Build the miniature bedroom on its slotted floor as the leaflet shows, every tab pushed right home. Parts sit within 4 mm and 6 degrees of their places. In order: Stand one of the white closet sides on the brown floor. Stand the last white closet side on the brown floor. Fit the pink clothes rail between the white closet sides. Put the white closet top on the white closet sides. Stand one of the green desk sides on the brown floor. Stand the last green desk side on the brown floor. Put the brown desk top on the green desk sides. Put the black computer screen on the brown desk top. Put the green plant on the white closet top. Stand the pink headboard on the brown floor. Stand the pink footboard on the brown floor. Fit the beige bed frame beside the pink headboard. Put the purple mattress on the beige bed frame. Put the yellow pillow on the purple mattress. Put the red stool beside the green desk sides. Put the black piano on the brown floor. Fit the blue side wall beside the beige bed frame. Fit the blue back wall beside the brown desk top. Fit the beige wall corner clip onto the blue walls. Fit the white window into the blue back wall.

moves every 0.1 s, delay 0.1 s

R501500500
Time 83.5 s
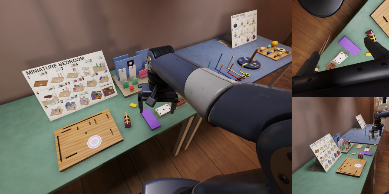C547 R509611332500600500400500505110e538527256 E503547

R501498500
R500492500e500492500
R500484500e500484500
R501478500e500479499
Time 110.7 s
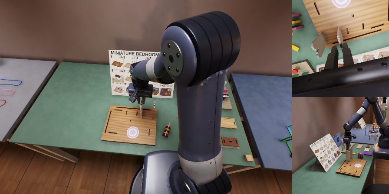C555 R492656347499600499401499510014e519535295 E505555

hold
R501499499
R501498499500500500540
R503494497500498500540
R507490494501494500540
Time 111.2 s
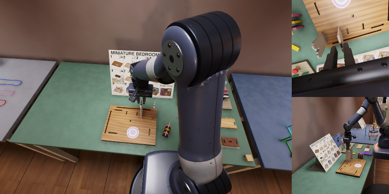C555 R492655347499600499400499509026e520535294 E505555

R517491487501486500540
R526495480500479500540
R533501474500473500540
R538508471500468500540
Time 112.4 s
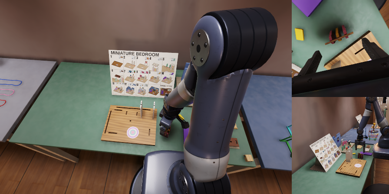C555 R527676321499600499454499411100e532535299 E505555

R506508496501494500500
R502502499500498500500
hold
hold
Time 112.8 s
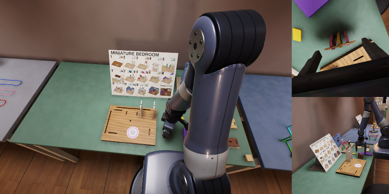C555 R528678320499600500459500409100e532537302 E505555

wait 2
R501504500
R502508501500500499500
R502509501
R501509500
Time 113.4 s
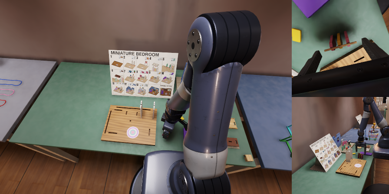C555 R529681320500600500459500409100e531539305 E505555

R500508500
R500506500
hold
hold
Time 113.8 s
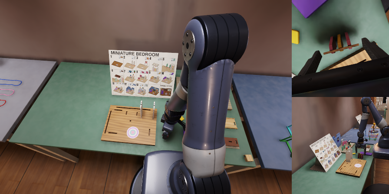C555 R529684321500600500459500409100e531541308 E505555

hold
R501500499500500500460
R501500499500500500460
R501500499500500500460
R500499499500500500460
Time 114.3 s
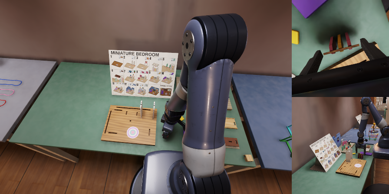C555 R529684320500600500459500409085e531541308 E505555

R500499500500500500490
R501500500500500500490
R501495500500500500490
R501487499
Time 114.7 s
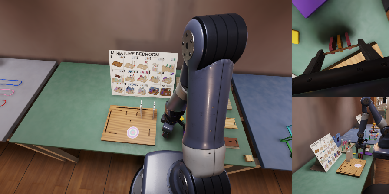C555 R529684320500600500459500409083e531540307 E505555

R500479499
R501473499
R501476499
hold
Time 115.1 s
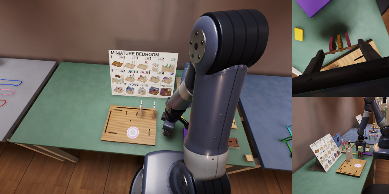C555 R529673321500600500459500409083e533533296 E505555

R500498500
hold
hold
hold
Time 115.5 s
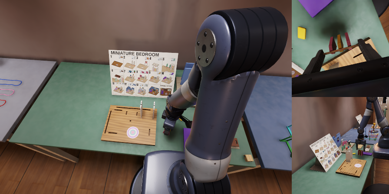C555 R529672320500600500459500409083e533533295 E505555

R495490501500505500500
R488478502500511500500
R480466504500518500500
R473458506500525501500
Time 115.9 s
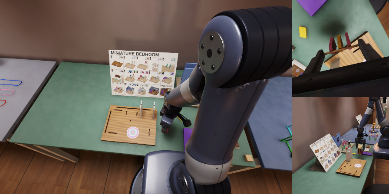C555 R523664322501600500445500417083e532529285 E505555

R470453510500529501500
R470451513500532501500
R472453518500534501500
R473456523499534500500
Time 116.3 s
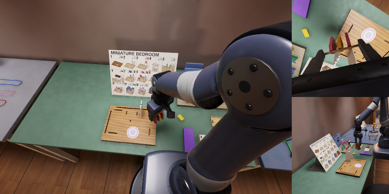C555 R510643328500600500413500451083e534525270 E505555

R477465527499532500500
R482476528500529501500
R488491526500524501500
R493505524500519500500
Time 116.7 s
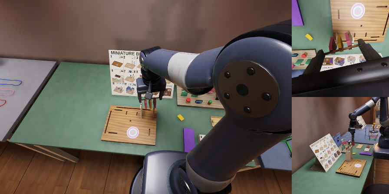C555 R502632339500600499400500492083e531526274 E505555

R496523520500515500500
R498537516501511501500
R500544511501506501500
R501544505
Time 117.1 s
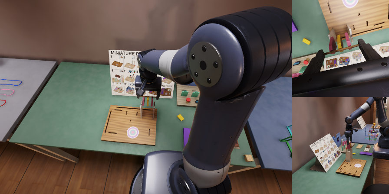C555 R501646346499600499400499510083e526531288 E505555

R501536501500501500500
R501524500
R501515499
R501510499
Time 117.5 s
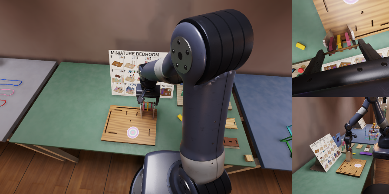C555 R501659347499600499401499511083e523535296 E505555

hold
hold
hold
R500503499
R500507498
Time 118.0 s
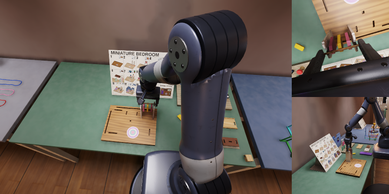C555 R501660347499600499401499511083e522536297 E505555

R501508499
R501508499
R501508499
R500508500
